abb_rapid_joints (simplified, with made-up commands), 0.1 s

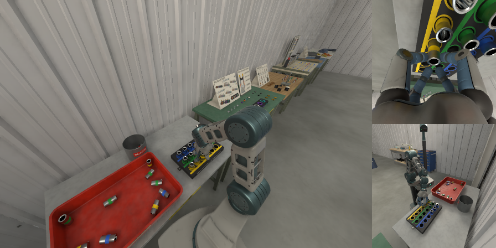R joints 71 -87 11 133 25 24 9, 463 -192 897, 27 -32 -91, 95 -4 30, 29, tips 0 -30 157, 30 0 158, 0 18 153, -18 0 153. Torso joints 577. Base. Camera 19 129 1561, 72 -31 -63, -39 -92 0
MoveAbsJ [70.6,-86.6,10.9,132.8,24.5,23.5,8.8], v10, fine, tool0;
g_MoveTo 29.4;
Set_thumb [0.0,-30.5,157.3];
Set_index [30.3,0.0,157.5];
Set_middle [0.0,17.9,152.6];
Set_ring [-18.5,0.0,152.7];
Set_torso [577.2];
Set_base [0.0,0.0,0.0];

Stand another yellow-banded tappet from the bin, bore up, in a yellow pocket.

MoveAbsJ [70.5,-86.4,12.9,133.5,23.9,21.1,9.9], v80, fine, tool0;
g_MoveTo 14.5;
Set_thumb [0.0,-23.5,155.3];
Set_index [19.3,0.0,153.5];
Set_middle [0.0,17.2,152.7];
Set_ring [-17.8,0.0,152.9];
Set_base [0.2,0.0,0.0];
